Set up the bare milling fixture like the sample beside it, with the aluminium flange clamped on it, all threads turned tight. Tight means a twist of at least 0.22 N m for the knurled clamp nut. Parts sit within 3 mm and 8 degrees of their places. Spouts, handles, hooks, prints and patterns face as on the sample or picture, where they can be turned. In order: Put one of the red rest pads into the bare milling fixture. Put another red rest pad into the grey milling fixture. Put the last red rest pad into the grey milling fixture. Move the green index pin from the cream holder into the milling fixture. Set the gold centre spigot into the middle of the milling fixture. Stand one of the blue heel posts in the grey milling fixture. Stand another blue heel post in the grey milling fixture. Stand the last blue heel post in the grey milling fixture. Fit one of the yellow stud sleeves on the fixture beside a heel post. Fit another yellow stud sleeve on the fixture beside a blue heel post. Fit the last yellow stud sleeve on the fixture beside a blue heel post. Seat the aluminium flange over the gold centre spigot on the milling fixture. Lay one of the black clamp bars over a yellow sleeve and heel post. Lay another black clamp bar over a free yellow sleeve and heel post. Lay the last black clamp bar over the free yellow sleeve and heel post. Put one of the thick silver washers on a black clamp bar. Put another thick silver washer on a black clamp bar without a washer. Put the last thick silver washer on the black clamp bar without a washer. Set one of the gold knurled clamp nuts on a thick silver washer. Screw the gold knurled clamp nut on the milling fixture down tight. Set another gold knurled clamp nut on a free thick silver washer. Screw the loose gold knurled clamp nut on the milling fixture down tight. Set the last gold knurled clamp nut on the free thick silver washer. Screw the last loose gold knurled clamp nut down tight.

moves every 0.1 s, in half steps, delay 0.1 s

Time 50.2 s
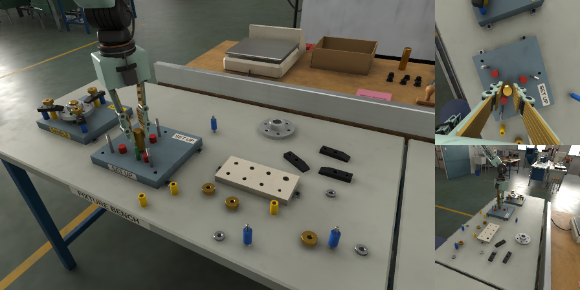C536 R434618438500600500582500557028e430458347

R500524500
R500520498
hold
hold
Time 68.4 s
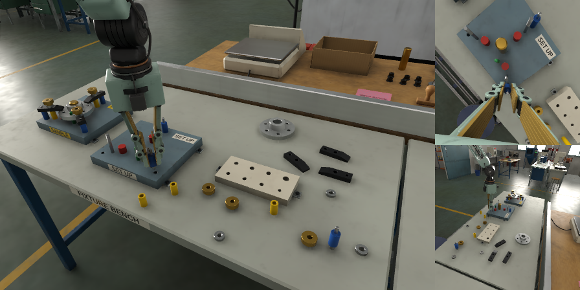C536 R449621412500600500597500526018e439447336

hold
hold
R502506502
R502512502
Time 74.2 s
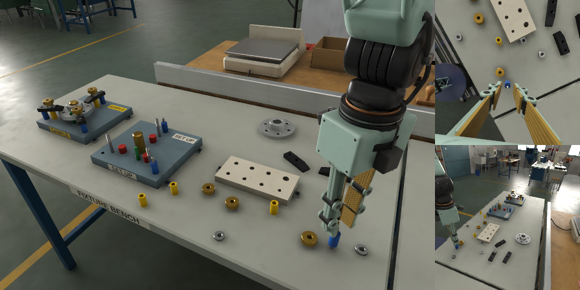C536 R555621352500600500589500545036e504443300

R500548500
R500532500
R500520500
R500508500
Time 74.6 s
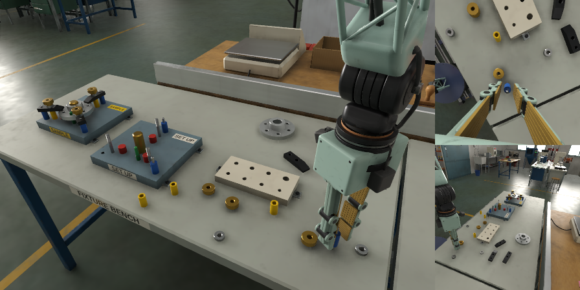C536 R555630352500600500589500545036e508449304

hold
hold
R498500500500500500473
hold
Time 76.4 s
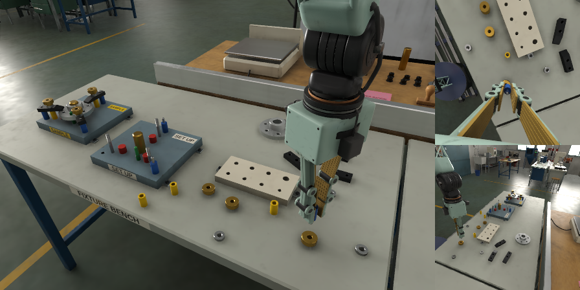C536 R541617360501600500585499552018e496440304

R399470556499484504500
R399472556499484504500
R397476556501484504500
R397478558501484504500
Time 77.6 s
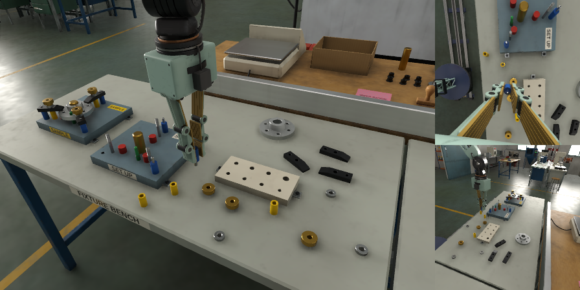C536 R478604395502600499563500578018e455433317

R397490558501484504500
R396490560502484502500
R396492560502484502500
R394492559502484502500
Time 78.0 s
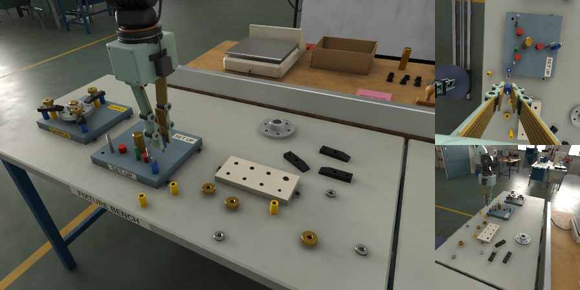C536 R457601407501600499553500585018e443435323

R397496558501484504500
R397496558501484504500
R396498560502482502500
R397500558502482502500
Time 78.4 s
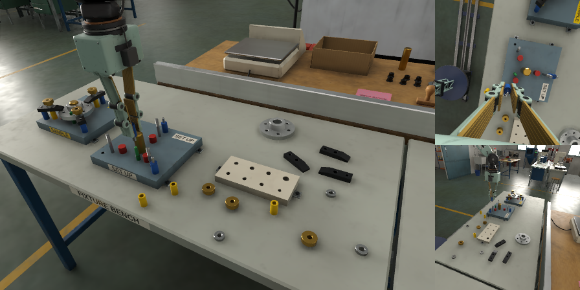C536 R435600419501600498543501590018e431439329

R395506557504484503500
R397508558504486503500
R403516554504486503500
R414526550502486502500
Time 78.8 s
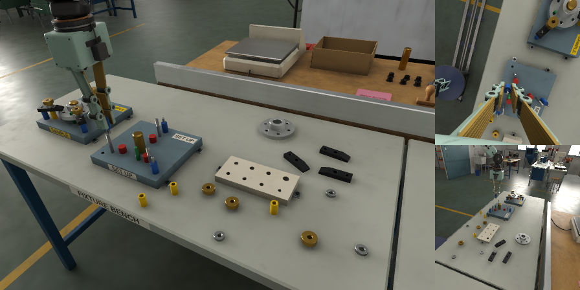C536 R414601431501600499533501595018e419446336

R440544534501490504500
R467562519503494505500
R489576508
R500574502
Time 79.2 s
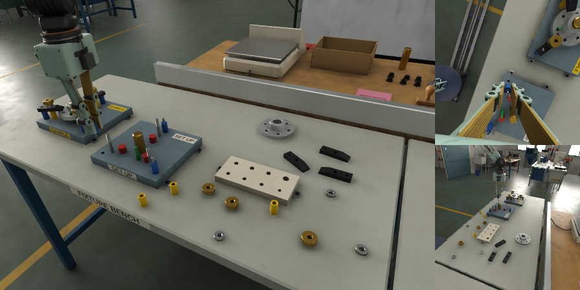C536 R403611437501600499526501596018e412455343

R502558500502500500500
R502538498
R500518498
hold
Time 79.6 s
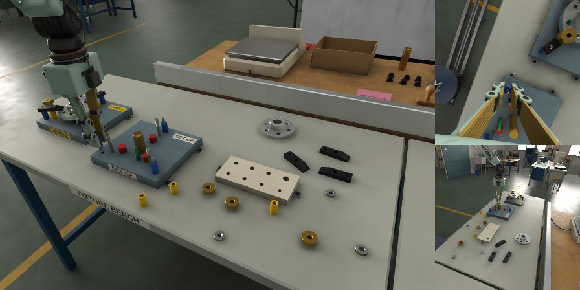C536 R403622437500600499526501597018e411460348

R502500500
hold
hold
hold
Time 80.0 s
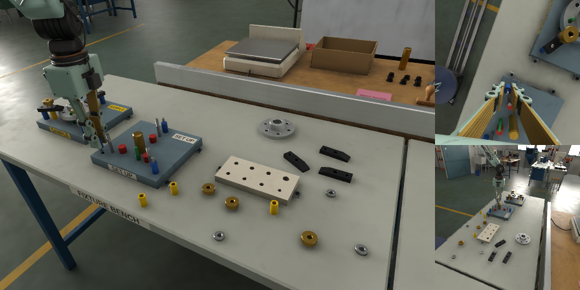C536 R403622437500600500526500597018e411461348

R500504500
R502510502
R502516502
R500518502
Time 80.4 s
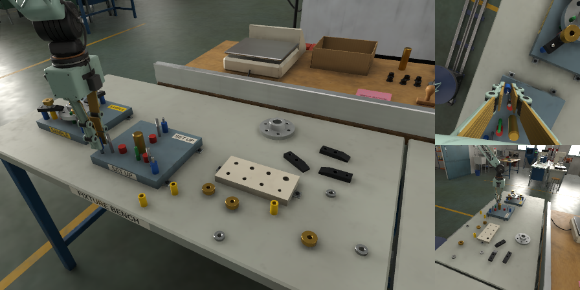C536 R403624437500600500526500597018e411461349

R500520500
R500522500
R500520500
R500518500
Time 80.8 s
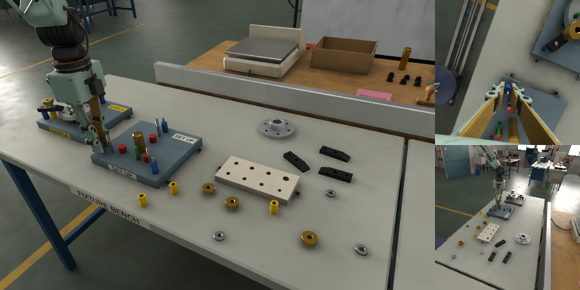C536 R403627437500600500526500597018e411463350

hold
hold
R500502500
R500500500500500500510
hold
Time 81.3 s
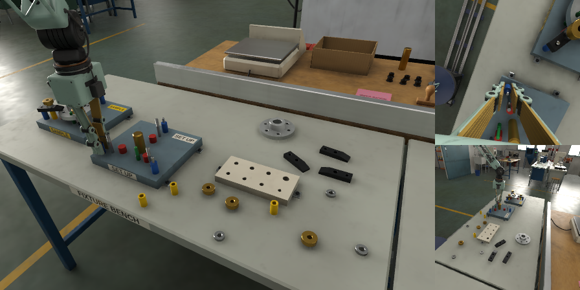C536 R403628437500600500526500597018e411464351

hold
hold
R500496500
R500484500
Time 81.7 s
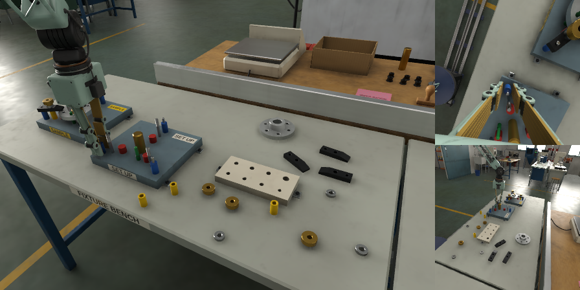C536 R403628437500600500526500597029e411464351

R500464500
R500436500
R500416498500502500500
R508414489500506500500
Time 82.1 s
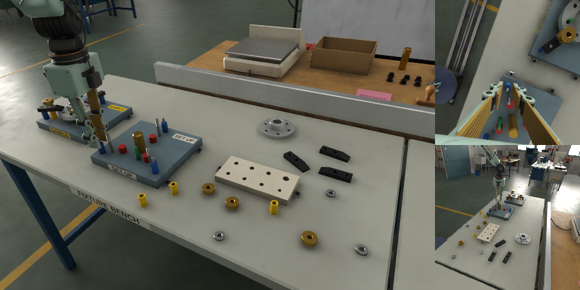C536 R403619437500600500526500596029e412460348

R520428475498510500500
R542454452498516500500
R561474430498522502500
R573492416498526502500
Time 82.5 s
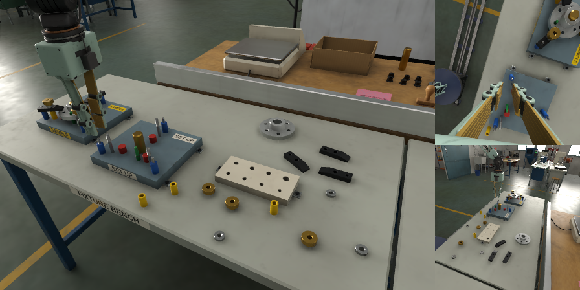C536 R409606430500600501535499594029e414449339

R573504416498528500506
R571516413498528500500
R571522413496526499500
R573530416496526499500
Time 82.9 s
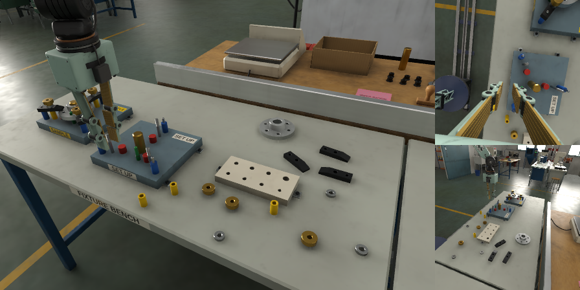C536 R423607413499600502552499585034e423439330

R570536419496526497500
R567542419496526497500
R564546424496524497500
R551550439496520497500
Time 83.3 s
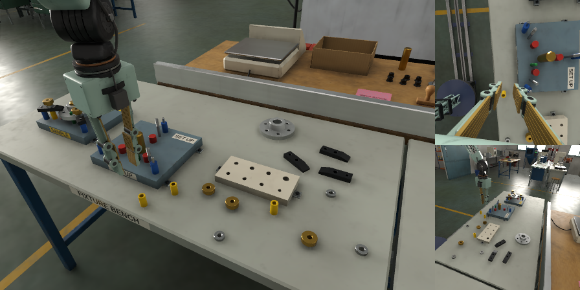C536 R437615396499600501567500574035e431436325

R537550457496514497500
R520542477496508497500
R507530491
R500514500
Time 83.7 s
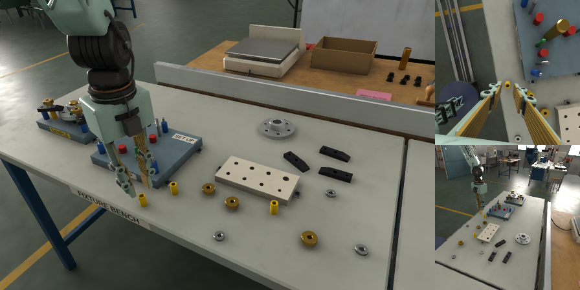C536 R444624388499600500574500568035e437438327

R500506500500500500500
R500502500
hold
hold
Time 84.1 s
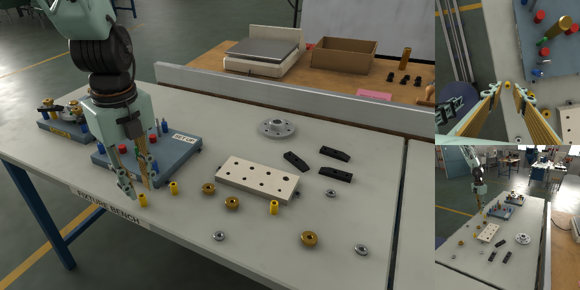C536 R444625388499600500574500568035e437439329

hold
R500510500
R500522500500500498500
R502536500
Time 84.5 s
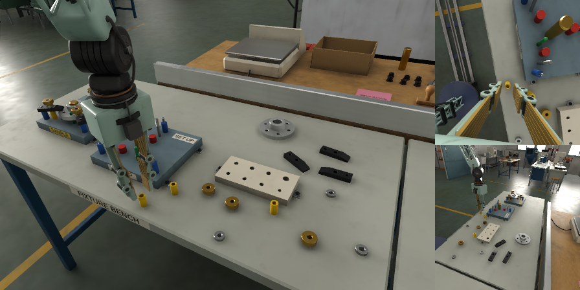C536 R444627388500600500574500568035e437439329

R500540500
R500532502500500500500
R500522500
hold
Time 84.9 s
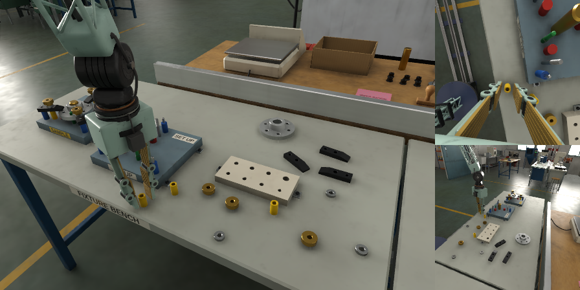C536 R444634388500600500574500568035e438444334

hold
hold
R500500500500500500474
hold
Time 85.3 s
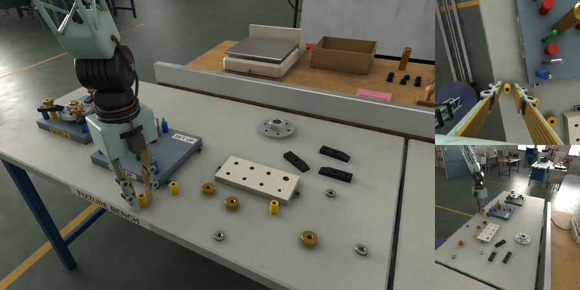C536 R444634388500600500574500568035e438445334

hold
hold
hold
hold
